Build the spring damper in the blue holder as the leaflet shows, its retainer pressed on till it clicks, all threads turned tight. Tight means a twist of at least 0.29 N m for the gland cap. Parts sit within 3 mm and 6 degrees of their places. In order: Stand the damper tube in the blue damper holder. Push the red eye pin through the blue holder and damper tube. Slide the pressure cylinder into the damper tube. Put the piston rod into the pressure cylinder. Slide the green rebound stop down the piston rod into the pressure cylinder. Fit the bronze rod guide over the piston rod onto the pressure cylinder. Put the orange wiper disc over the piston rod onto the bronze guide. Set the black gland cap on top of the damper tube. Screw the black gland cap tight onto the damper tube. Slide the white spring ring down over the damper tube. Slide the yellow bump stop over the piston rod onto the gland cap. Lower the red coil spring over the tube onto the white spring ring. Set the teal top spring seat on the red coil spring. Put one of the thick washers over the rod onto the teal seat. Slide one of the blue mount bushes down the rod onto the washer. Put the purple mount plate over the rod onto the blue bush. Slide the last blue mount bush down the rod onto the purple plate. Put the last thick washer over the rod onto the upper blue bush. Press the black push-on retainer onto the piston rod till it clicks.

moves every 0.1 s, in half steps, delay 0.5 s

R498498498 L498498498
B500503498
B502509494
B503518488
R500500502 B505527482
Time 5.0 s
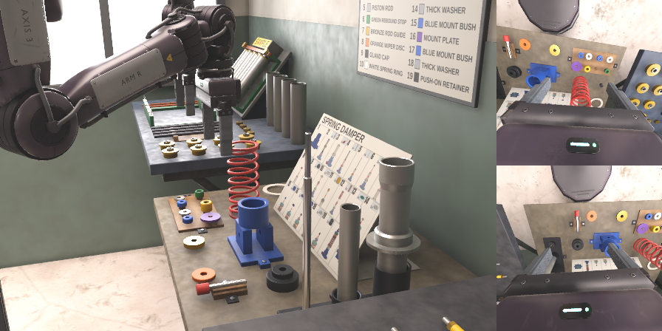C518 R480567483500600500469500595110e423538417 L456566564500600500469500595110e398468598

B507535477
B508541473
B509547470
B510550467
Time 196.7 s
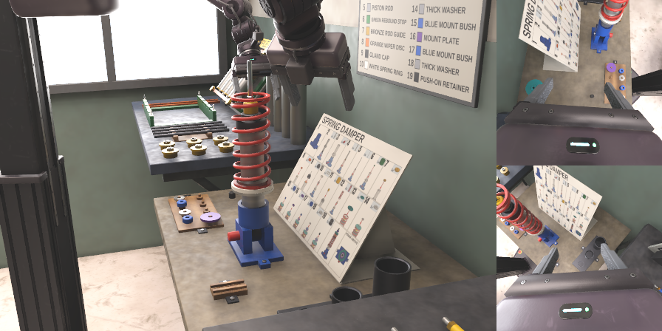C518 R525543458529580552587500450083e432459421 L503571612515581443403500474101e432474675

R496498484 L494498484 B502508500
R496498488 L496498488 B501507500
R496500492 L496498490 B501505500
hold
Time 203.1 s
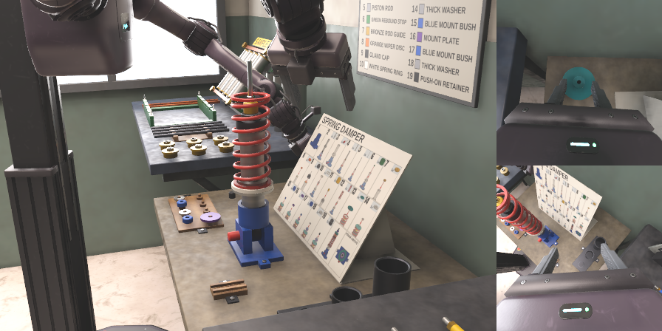C518 R526543459529581552587500450083e429485429 L553627625560579514522500402047e458531658

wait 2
L508520502
L516540502
L514544502
L510536502
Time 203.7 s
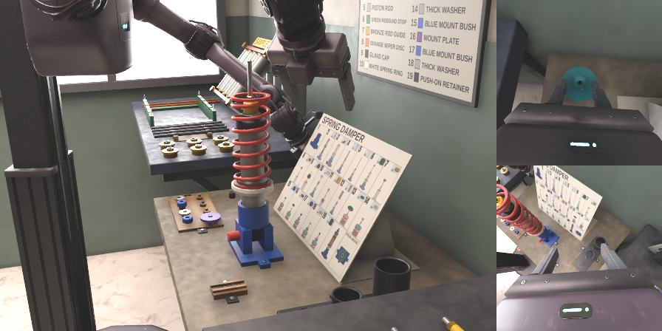C518 R525543459529580552587500450083e429485429 L553629626559579516526500403047e459532656

L502522502
hold
hold
L498498504500500498472
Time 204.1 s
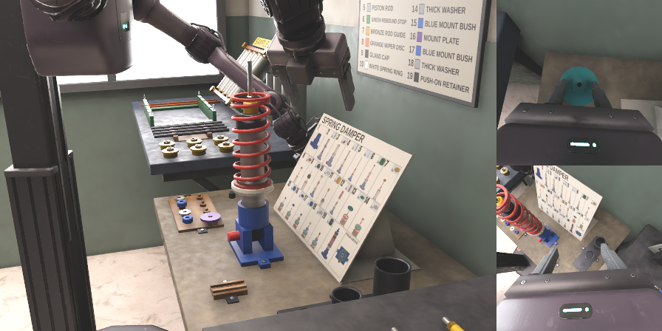C518 R526543459529581552587500450083e429485429 L556636626559579516526500403047e461536649

hold
hold
hold
hold
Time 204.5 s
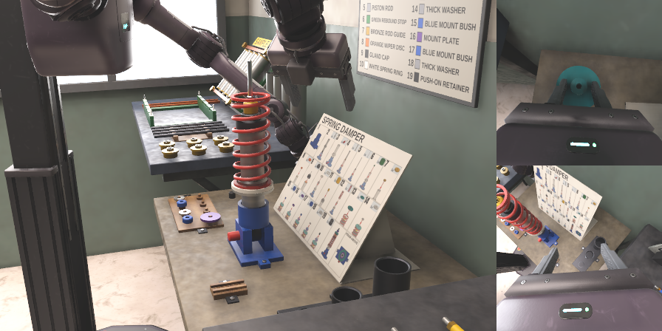C518 R525543459529580552587500450083e429485429 L557639626559579516526500403047e462537647

hold
hold
hold
L498476500
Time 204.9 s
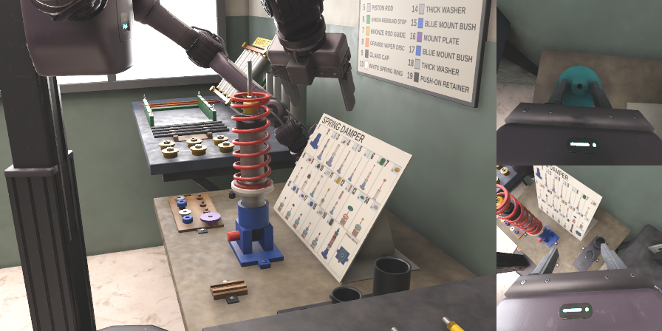C518 R526543459529580552587500450083e429485429 L557639626560579516526500403034e462537647

L496452500500504500500
L484434496500514500500
L466424487498526500500e482450566
L448420479498532500500
L435424472500534500500
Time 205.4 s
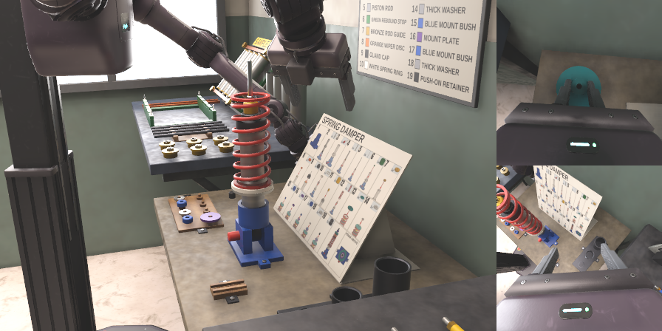C518 R526543459529580552587500450083e429485429 L557637626560579516525500403031e461537648

L427428468500534500500
L429426466500536500500
L429426466500536500500
L429426466500536500500
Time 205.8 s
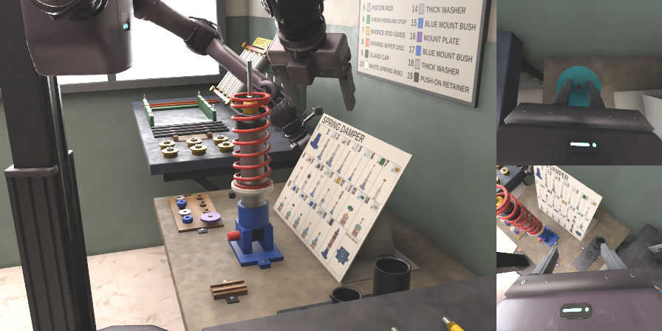C518 R526543459529580552587500450083e429485429 L551621623562579505509500400031e457526663

L431426466500536500500
L431424462500536502500
L437422458498536500500
L441422455498536500500
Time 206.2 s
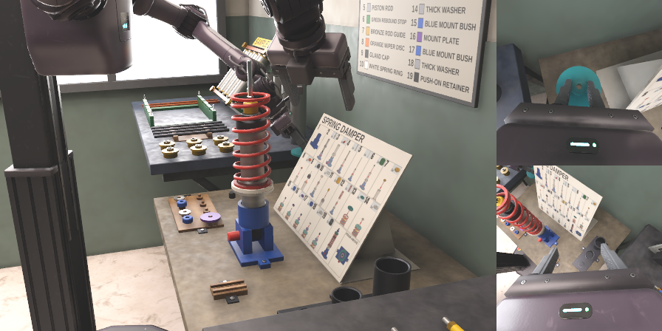C518 R525543459529580552587500450083e429485429 L535605616561579489482500402031e446516676

L445420451500538500500
L451418449500538500500
L455420445500538502500
L461420441500538502500
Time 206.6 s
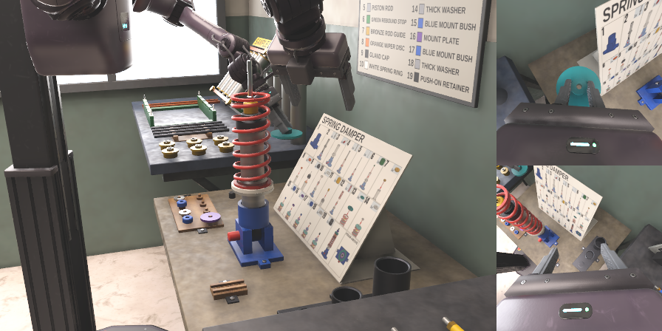C518 R525543459529580552587500450083e429485429 L520588607556579473456500410031e436507683

L467418437500536500500
L472418433498536500500e544482483
L478418429498536500500e557476477
L484418430500536500500e567476470
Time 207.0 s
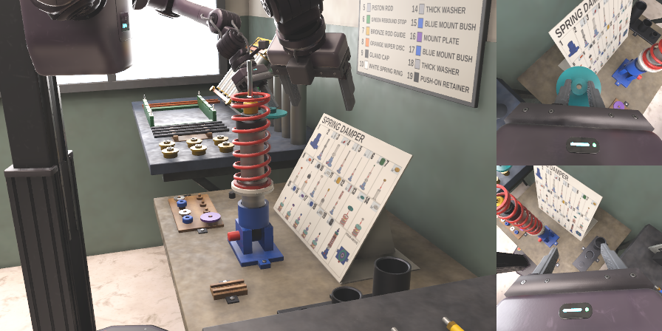C518 R525543459529580552587500450083e429485429 L509571596545579459433500426031e433502685

L488420428500536500500e573482462
L490420428500536500500e573478456
L490422428500536500500e571470448
L490424426498534500500e567468444
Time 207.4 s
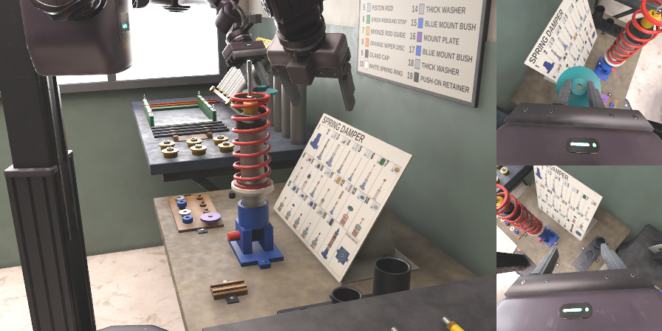C518 R526543459529581551587500450083e429485429 L503553581532579448415500447031e442497682

L488432422498534500500e565468438
L488444418500536500500e566468430
L488462412500536500500e562470419
L488478408498536500500e556478415
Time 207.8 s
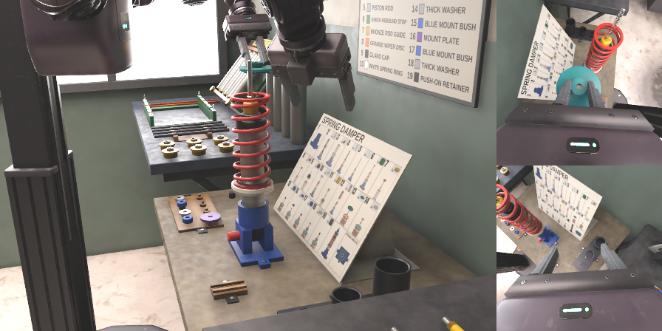C518 R526543459529581551587500450083e429485429 L501536565517579441404500473031e457492672

L488496410498534500500
L488508418498528498500
L489510438498522498500
L491506460500516500500
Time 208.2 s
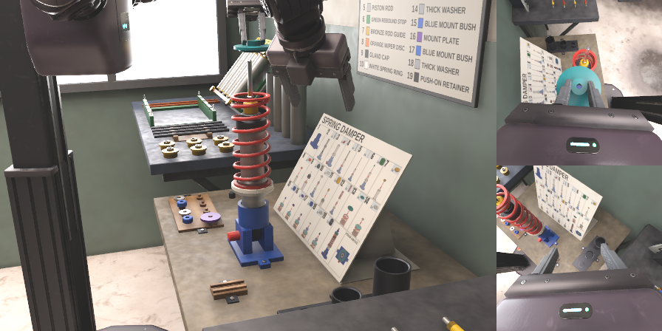C518 R525543459529581551587500450083e429485429 L498524546499579439400499500031e471484656

L494502482
hold
hold
hold
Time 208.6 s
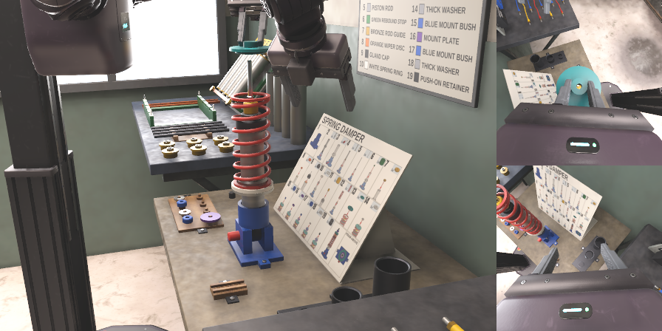C518 R526543459529581552587500450083e429485429 L496525527486579440403500523031e480482639

hold
hold
hold
hold
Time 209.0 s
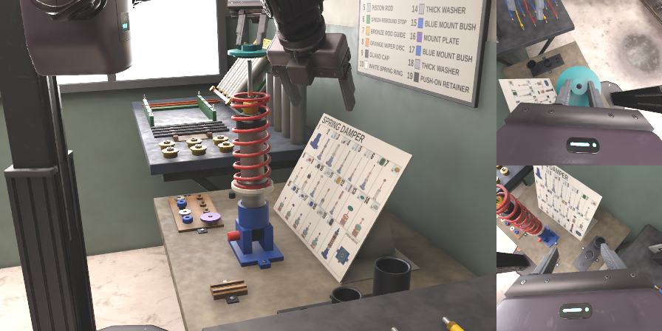C518 R525543459529581552587500450083e429485429 L496526525484579441403499526031e481482636

hold
hold
hold
L498496506
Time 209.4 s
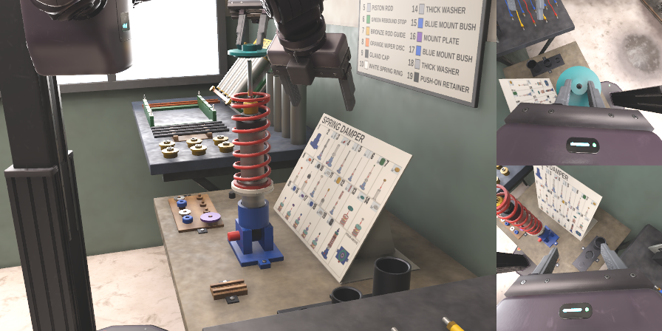C518 R526543459529580552587500450083e429485429 L496526525484579441403499526031e481482636

hold
L496498504
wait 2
L496508502498500498500
L494520500
L494532502
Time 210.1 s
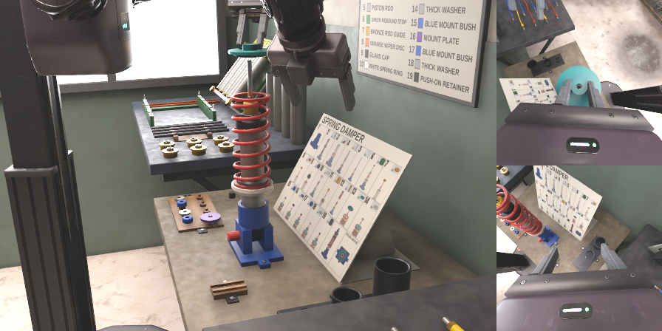C518 R526543459529580552587500450083e429485429 L496525525484579441403499526031e481482636

L496546502
L498564504
L496572502
L496562504
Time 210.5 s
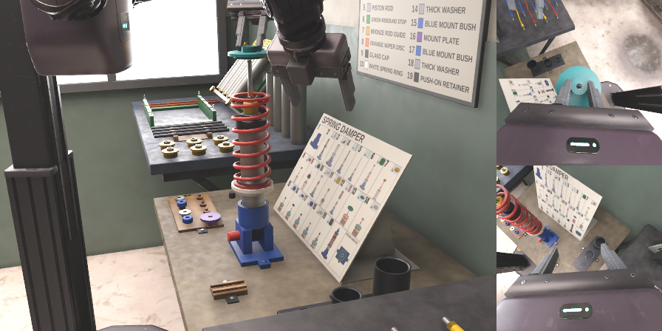C518 R526543459529580552587500450083e429485429 L496528525485579440403500526031e481483637

L496544504
L496522504
hold
hold
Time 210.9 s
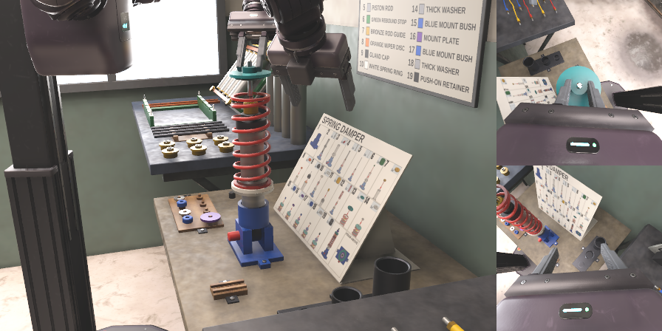C518 R526543459529580552587500450083e429485429 L496541525484579440403500526031e481490637

L496498502500500500516
hold
hold
hold
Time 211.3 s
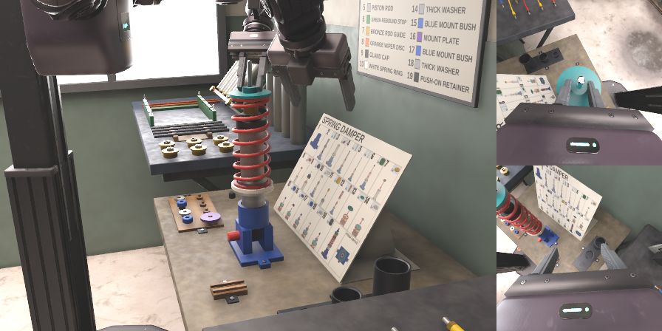C518 R526543459529580552587500450083e429485429 L496548525485579440403501525031e481493638

hold
hold
R496500504500500500464 L500496506
R484512518502496500500 L504486520
R467526533504490500500 L507472538
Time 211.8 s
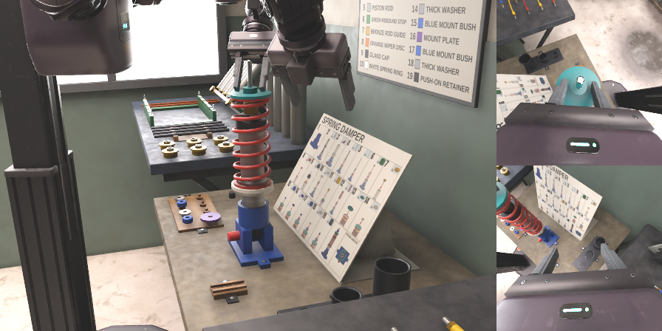C518 R525543459529580552587500450083e429485429 L495548525485579440403501525047e481493638

R453538547506486502500 L511460558
R445546557508482502500 L512454576500498500500
R439554561510482502500 L512468590500492502500
R436558565512480502500 L512486598502488500500
R434558564512480502500 L510500602502486500500
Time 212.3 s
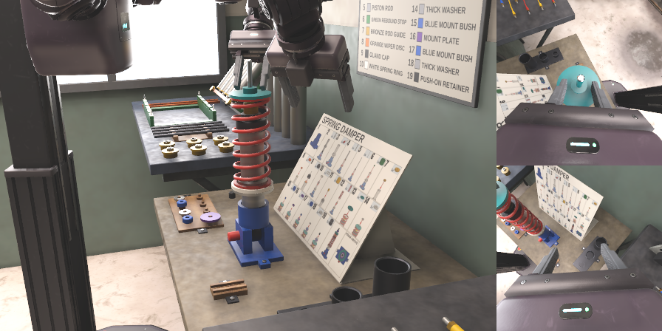C518 R523546461528580553588501452083e427487428 L496546527485579440403500525047e480492641

R434558564510480502500 L510506602502486500500
R434558564510480502500 L508510602502486500500
R434558564512480500500 L508508604502484500500
R434558564512480500500 L508508604502484500500
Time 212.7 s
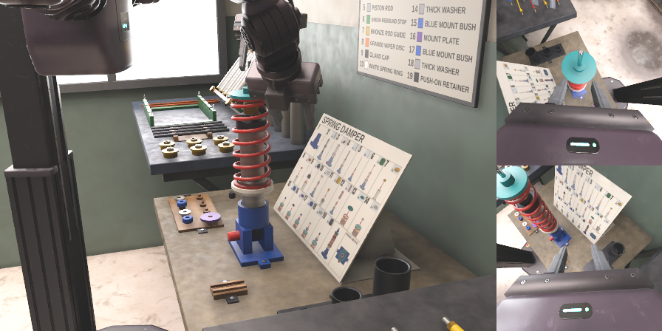C518 R511557473519577561593505465047e422491427 L500538545487579440402500521047e472489656

R434558564512480500500 L508508602502484500500
R436558565512480500500 L508508602502484500500
R437558563512480500500 L508508602502484500500
R435558562512480500500e540522509 L508508596502486500500
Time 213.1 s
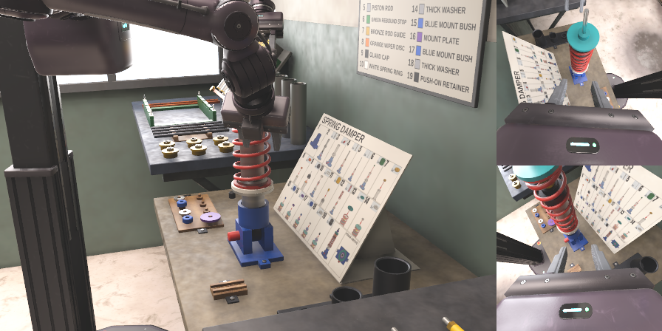C518 R497571488507571570598509481047e420494427 L502540568494580440401500510047e459491671

R437558563512482500500 L508508584502486500500
R437558563510482498500 L504506566502490500500
R439556563510482498500 L503502546500494500500
R438554565510484498500 L501500524500496500500
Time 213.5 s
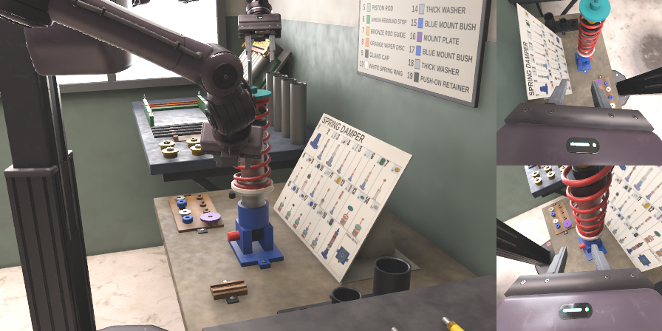C518 R483584502496565576599510497047e426495428 L504541590502580440400500497047e443492681

R438554567510486498500
R442552571508486498500
R444550573504488498500
R446544579502492498500
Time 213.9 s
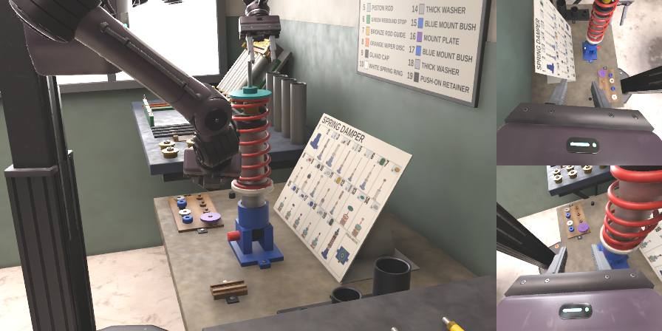C518 R469597517484558580599509513047e436502431 L506543608507581441401500488047e435493685

R450540581500494496500
R454536585498498496500
R460530589494502496500
R470522593488506496500
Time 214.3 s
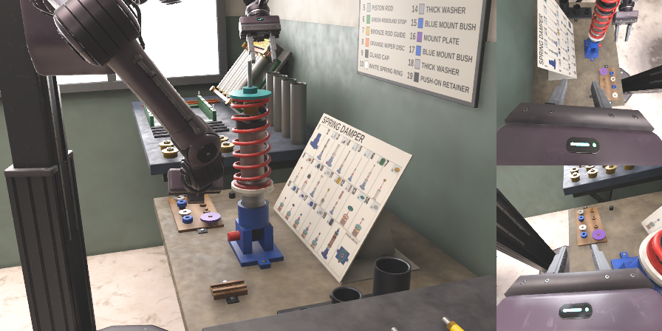C518 R457609533475552581597507525047e447512438 L507543609508581442401500487047e434493685

R478512597484510496500
R488500600480518494500
R494494598476522493500
R498496598474524493500
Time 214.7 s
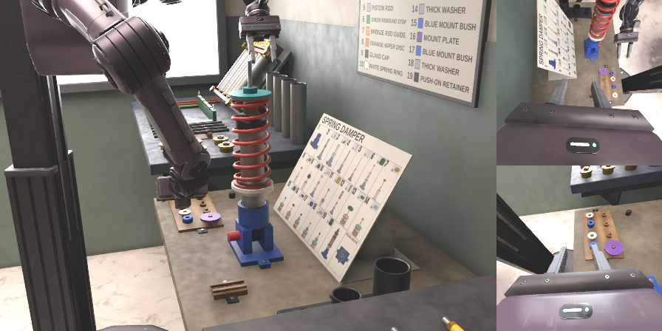C518 R446619552473553580596506528047e454524448 L507543610508581442401500487047e434493685

R500502596476524491500
R500518586480520492500
R498532574482514492500
R499536548
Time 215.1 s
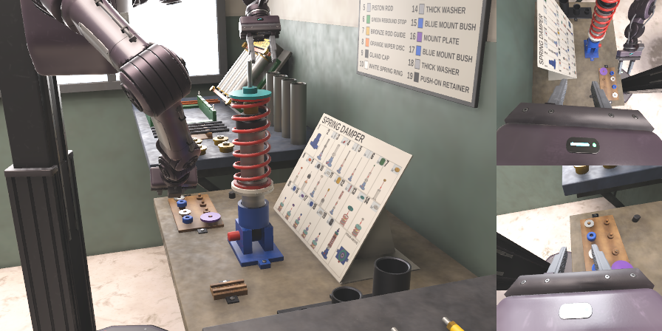C518 R442621574483564575598505518047e459535462 L507543610508581442401500487047e434493685

R500534520
R500522502
hold
hold
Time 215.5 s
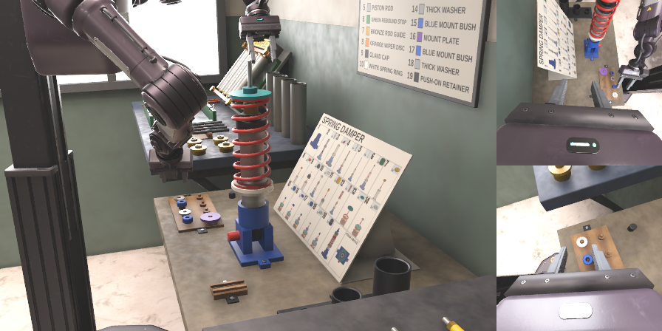C518 R442623595498577564600502501047e462545483 L507543610508581442401500487047e434493685

R496498500
hold
hold
hold
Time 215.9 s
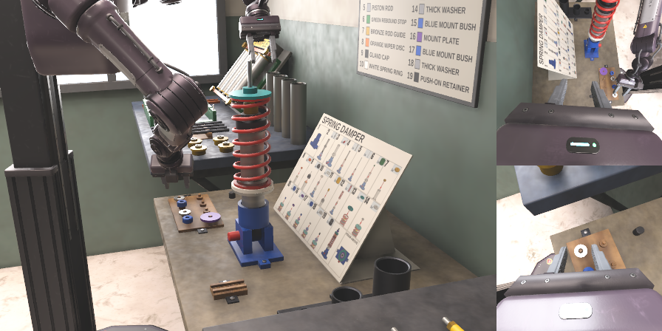C518 R443630600500578562600500500047e461547487 L507543610508581442401500487047e435493685

hold
hold
hold
R500500496 L498498494
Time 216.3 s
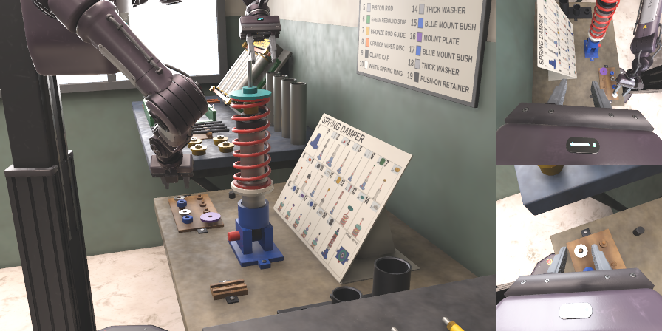C518 R442629600500578562600500500047e461547487 L507543610508581441401500487047e435493685

R500500494 L498498492
hold
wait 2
R498518506498500498500
R500534512
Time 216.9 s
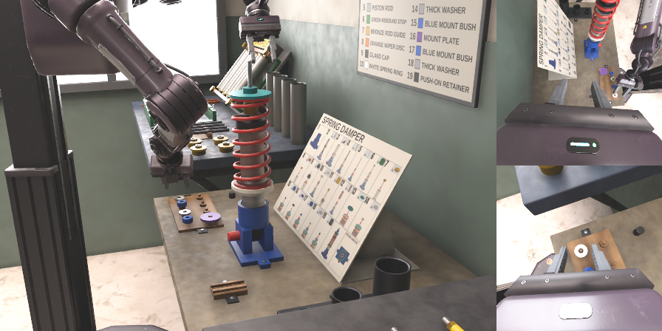C518 R443630600500578562600500500047e461547486 L507543609508581441401500487047e435493685

R500538512500500500500
R500532508
R498518504
hold
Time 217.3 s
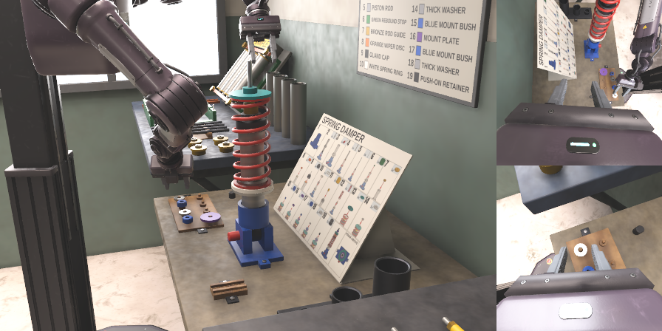C518 R443630599500579562600500500047e461548488 L507543609508581442401500487047e435493685

hold
R500498498500500500472
hold
hold
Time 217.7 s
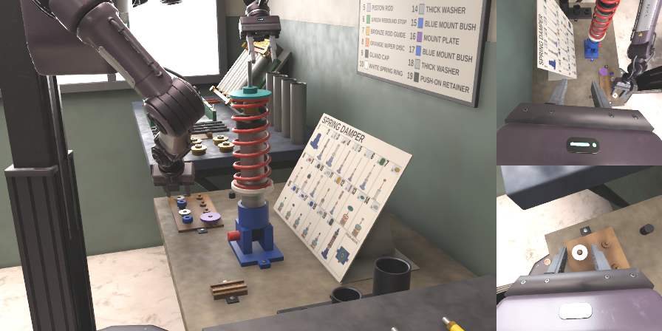C518 R443638602500579561600500500047e459550492 L507543609508581441401500487047e435493685

hold
hold
hold
hold
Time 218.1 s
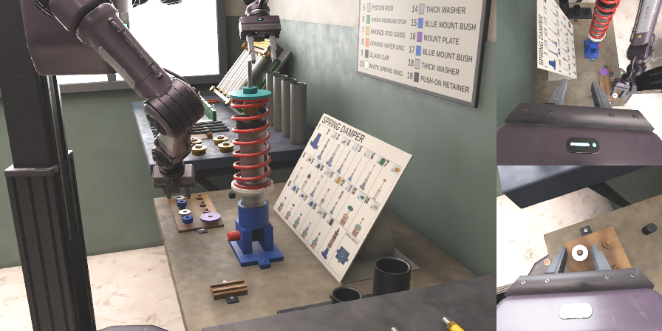C518 R443638602500579561600500500047e459550492 L507543609508581441401500487047e435493684

hold
R498478498
R498454498
R504436490
R510426480
R521420468
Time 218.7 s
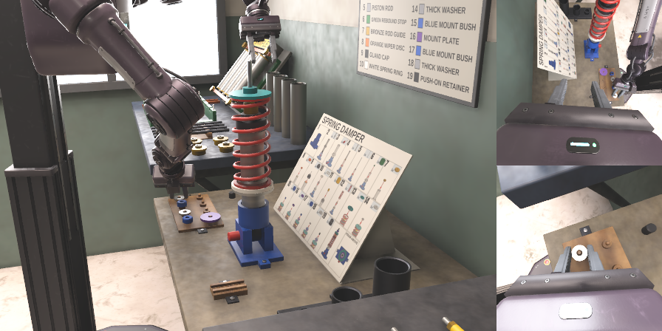C518 R443638602500579561600500500030e459550492 L507543609508581441401500487047e435493684

R527418457
R531418453
R533418453
R533418453
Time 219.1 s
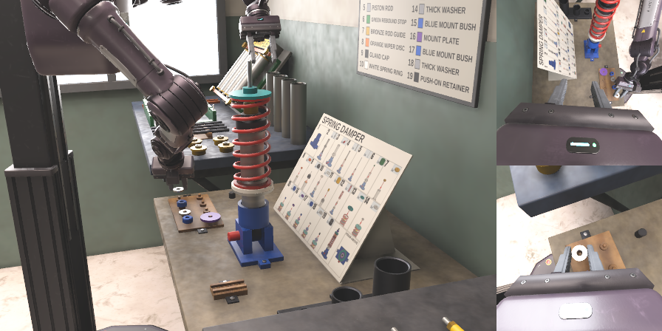C518 R444627601500579562600500500030e463545486 L507543609508581441401500487047e435493685

R531418453
R531418453
R531418451
R533418451
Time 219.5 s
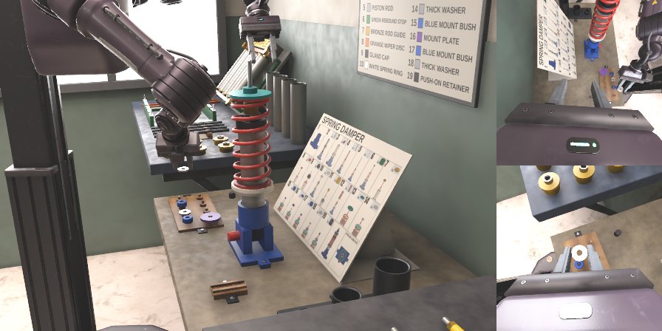C518 R450609592500579562600500500030e467535474 L507543609508581441401500487047e435493685

R533418451
R531418453
R531418453
R533418453
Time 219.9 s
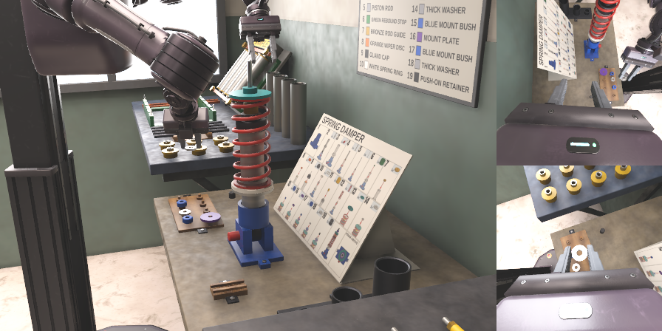C518 R458590581501579562600500500030e468522462 L507543609508581441401500487047e435493685

R533418451
R531416451
R533416453
R533418453e469450469
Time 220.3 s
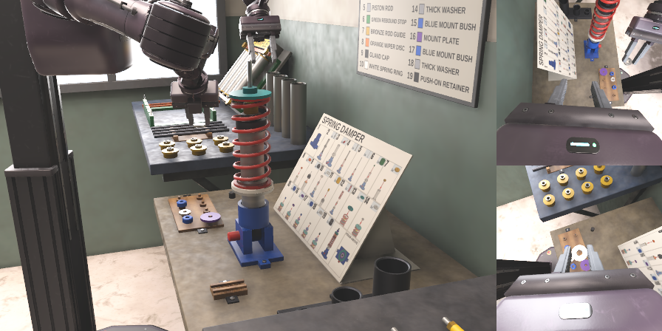C518 R465572571501579562600500500030e465509452 L507543609508581441401500487047e435493685

R533418451e469456473 Le502494498
R533418451
R535422449
R541434439
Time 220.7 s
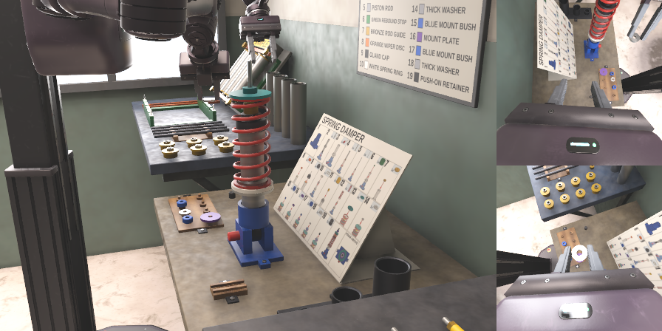C518 R473554560501579561600500500030e458498443 L507543609508581441401500487047e435493685

R548450431
R550474429
R546494433
R535506449
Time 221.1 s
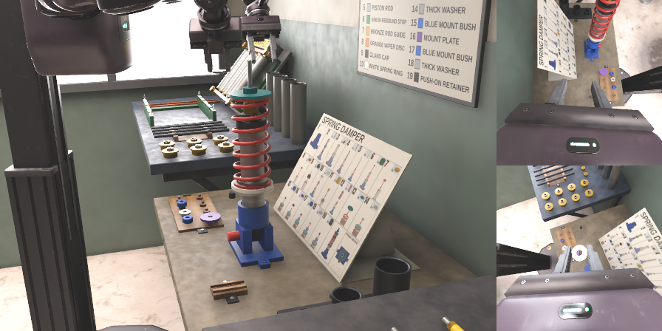C518 R481536549500579561600500500030e450490438 L507543609508581441401500487047e435492685

R523508465
R510506482
hold
hold
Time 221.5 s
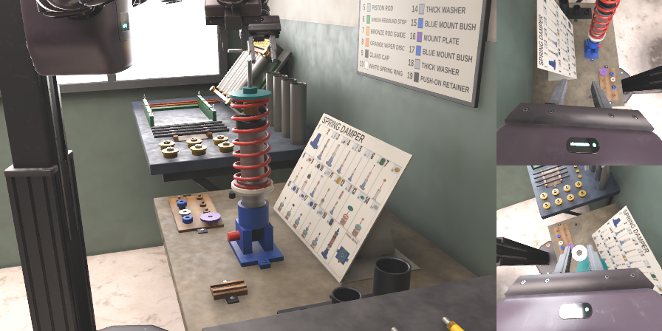C518 R491527534500579562600500500030e444489434 L507543609508581442401500487047e435492685

hold
hold
hold
R498508498
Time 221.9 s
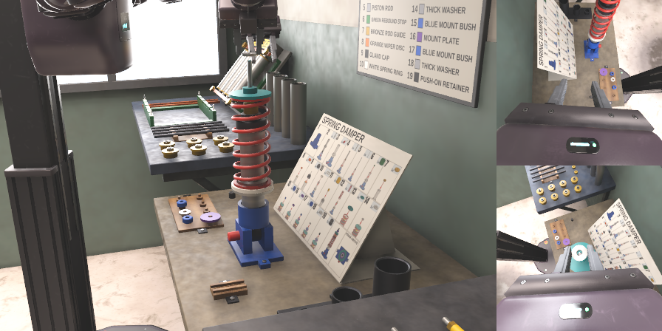C518 R496528527500579562600500500030e443489434 L507543609508581442401500487047e435492685

R498518496
R498524498
R498530498
R496544498
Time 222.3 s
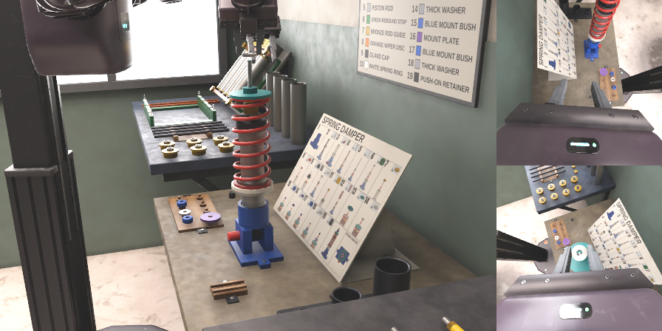C518 R496528528500579562600500500030e443489434 L507543609508581442401500487047e435492685

R496552500
R496546500
R498532500
R498518500
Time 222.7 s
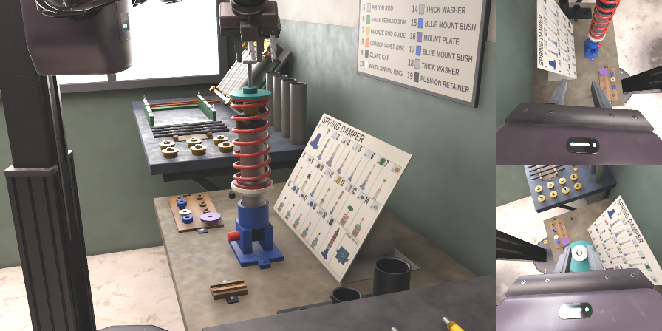C518 R496534527500579561600500500030e442491433 L507543609508581442401500487047e435492685

hold
hold
R498498498500500500517
hold
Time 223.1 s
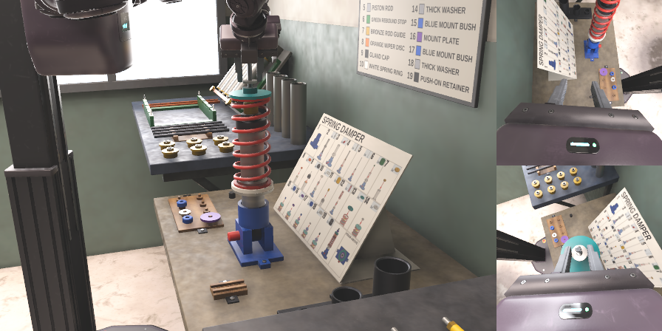C518 R496544527500579562600500500030e441494433 L507543609508581442401500487047e435492685

hold
hold
hold
hold
R496496498 L494502498500500500496
